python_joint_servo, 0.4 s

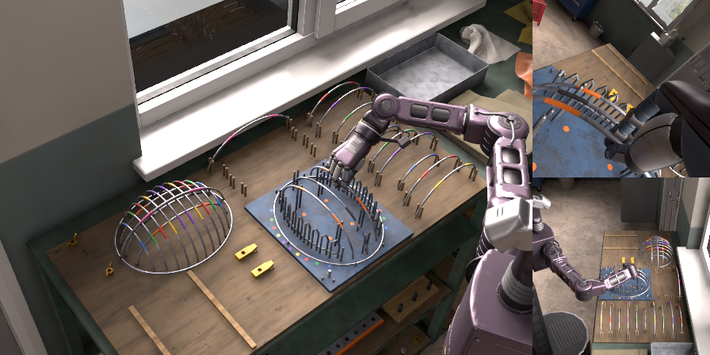R joints 87 87 -87 95 137 -66 -68, 419 -333 123, 8 24 -97, 41 88 25, 0, tips 12 35 104, 18 43 106, 3 43 105, -11 37 102, -23 40 92. Torso joints 614. Base. Camera 237 727 1269, 23 -65 -73, -93 -36 3
arm.servo_j([1.513, 1.523, -1.520, 1.657, 2.388, -1.149, -1.185])
arm.gripper.move(0.000)
arm.move_thumb(0.012, 0.035, 0.104)
arm.move_index(0.018, 0.043, 0.106)
arm.move_middle(0.003, 0.043, 0.105)
arm.move_ring(-0.011, 0.037, 0.102)
arm.move_little(-0.023, 0.040, 0.092)
torso.move(0.614)
base.move(0.000, 0.000, 0.000)

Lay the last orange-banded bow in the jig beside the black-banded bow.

arm.servo_j([1.479, 1.505, -1.528, 1.574, 2.526, -1.193, -1.341])
arm.move_thumb(0.013, 0.041, 0.102)
arm.move_index(0.018, 0.038, 0.104)
arm.move_ring(-0.010, 0.037, 0.101)
arm.move_little(-0.023, 0.039, 0.092)
